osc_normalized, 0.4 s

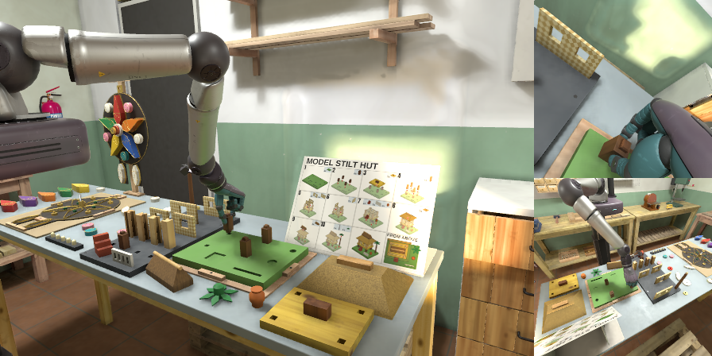R 622 -2 60, -1 0 -100, 100 -5 -1, 8, tips 16 30 124, 16 61 125, 6 45 63, -10 43 57, -22 41 52. Base. Camera -244 -718 455, 82 53 -23, 54 -84 -4

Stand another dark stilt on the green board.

[-0.003, -0.001, -0.092, 0.000, 0.000, 0.000, 1.00, 0.000, 0.000, 0.000, 0.000, -0.001, -0.007, 0.000, 0.000, 0.000, 0.000, -0.001, -0.008, 0.000, 0.000, 0.000, 0.000, 0.000, 0.000]
